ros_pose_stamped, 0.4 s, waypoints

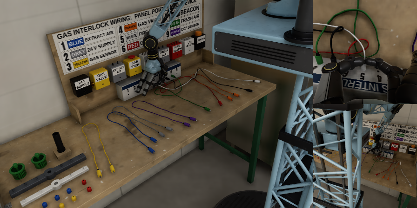R 769 -75 37, 0 -8 -100, 4 100 -8, 0, tips 0 -14 158, 30 126 155, 0 10 160, -30 123 159. Base. Camera -261 834 757, 65 -55 -53, -69 -72 -9
pose: {position: {x: 0.7692, y: -0.0752, z: 0.0373}, orientation: {x: 0.019, y: 0.999, z: -0.040, w: 0.002}}
gripper: {position: 0.0001}
thumb: {thumb_x: 0.0000, thumb_y: -0.0136, thumb_z: 0.1580}
index: {index_x: 0.0303, index_y: 0.1261, index_z: 0.1551}
middle: {middle_x: 0.0000, middle_y: 0.0098, middle_z: 0.1597}
ring: {ring_x: -0.0303, ring_y: 0.1229, ring_z: 0.1585}
base: {forward: 0.0000, left: 0.0000, turn_left: 0.000}

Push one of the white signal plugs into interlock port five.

pose: {position: {x: 0.7755, y: -0.0767, z: 0.0371}, orientation: {x: 0.025, y: 0.999, z: -0.040, w: -0.002}}
gripper: {position: 0.0000}
thumb: {thumb_x: 0.0000, thumb_y: -0.0107, thumb_z: 0.1561}
middle: {middle_x: 0.0000, middle_y: 0.0065, middle_z: 0.1571}
ring: {ring_x: -0.0303, ring_y: 0.1209, ring_z: 0.1603}
base: {forward: 0.0001, left: 0.0000, turn_left: 0.000}
